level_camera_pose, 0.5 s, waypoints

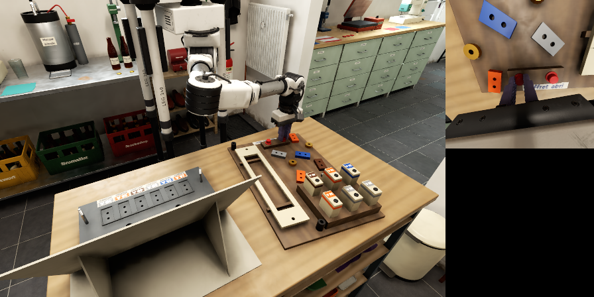R 237 537 796, 0 100 0, -89 0 -46, 16. Base. Camera 579, -1 60 80, 100 1 0
R559634449500600500411500454016 B500500500

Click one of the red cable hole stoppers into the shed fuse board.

R552619443500600501411500454000
